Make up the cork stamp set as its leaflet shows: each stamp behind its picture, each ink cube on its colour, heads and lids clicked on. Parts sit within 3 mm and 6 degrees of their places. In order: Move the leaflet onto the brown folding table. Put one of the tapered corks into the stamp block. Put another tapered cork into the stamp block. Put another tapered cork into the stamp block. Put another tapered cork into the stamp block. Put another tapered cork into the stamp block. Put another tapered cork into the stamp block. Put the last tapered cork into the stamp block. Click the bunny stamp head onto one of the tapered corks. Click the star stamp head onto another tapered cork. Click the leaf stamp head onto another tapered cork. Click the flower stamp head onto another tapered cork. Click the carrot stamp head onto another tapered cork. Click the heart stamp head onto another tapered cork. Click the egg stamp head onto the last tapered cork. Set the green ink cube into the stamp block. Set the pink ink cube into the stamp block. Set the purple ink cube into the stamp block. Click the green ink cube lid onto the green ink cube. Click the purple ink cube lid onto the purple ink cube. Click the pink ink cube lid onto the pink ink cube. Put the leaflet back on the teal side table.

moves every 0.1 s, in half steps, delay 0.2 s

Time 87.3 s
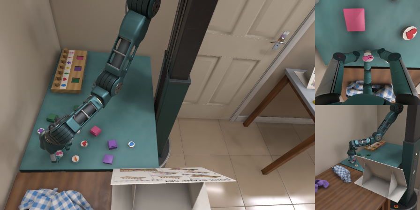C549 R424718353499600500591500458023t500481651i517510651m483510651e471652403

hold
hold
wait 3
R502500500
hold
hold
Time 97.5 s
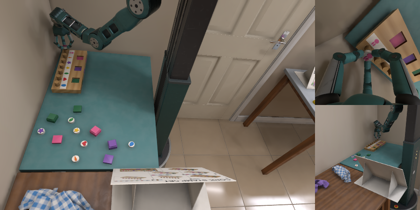C549 R384705524500600500541499409022t500481651i518510651m484509652e449651476

R500518498500508500500
R500520498
R500518500
R500516500
R502520499
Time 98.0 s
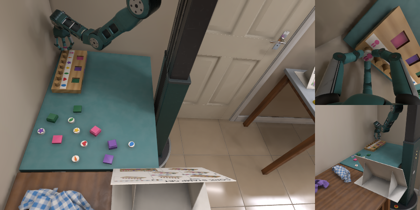C549 R384708524500600500538500407022t500481651i518510651m484509651e449651476

R502524499
R502526499
R502524499
hold
hold
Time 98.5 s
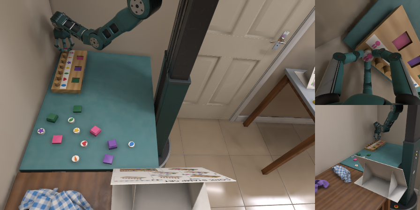C549 R384710524499600500538500407022t500481651i518510651m484509651e449651476

hold
R502512499t500520490i476485486m524485485
R500506498t500507497i491495496m509495496
R500502498t500499500i500500501m500500501
R500498498t500499500i501500500m499500500
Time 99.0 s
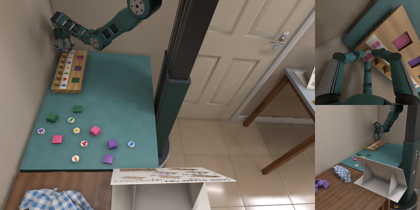C549 R384710524499600500538500407023t500481651i518510651m484509651e449651476

R502496500t500499500i501501500m499501500
R502492499t500498499i501501499m499501499
R505476489t500494499i504503499m495503499
R508464475500496500500t500487500i510506500m488507500
R514468452500490500500t500488501i510506501
